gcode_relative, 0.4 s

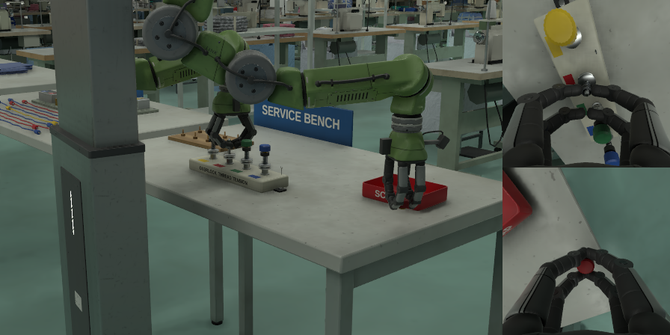R 394 -367 875, 0 0 -100, -29 -96 0, 0, tips 19 -3 146, 18 4 146, -18 2 146, -18 -4 147. L 287 160 894, -1 0 -100, 98 -18 -1, 9, tips 19 12 131, 18 -12 131, -18 -8 129, -18 9 128. Base. Camera -567 -1415 1313, 49 84 -25, 86 -50 0

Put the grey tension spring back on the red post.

T2 G91 G1 X-0.5 Y-0.2 Z-10.9 A0.0 B0.0 C0.0 S13.8
T2 M100 (thumb) 0.0 5.7 1.6
T2 M100 (index) 0.0 -5.5 0.6
T2 M100 (middle) 0.0 -1.8 -0.1
T2 M100 (ring) 0.0 1.9 -0.1
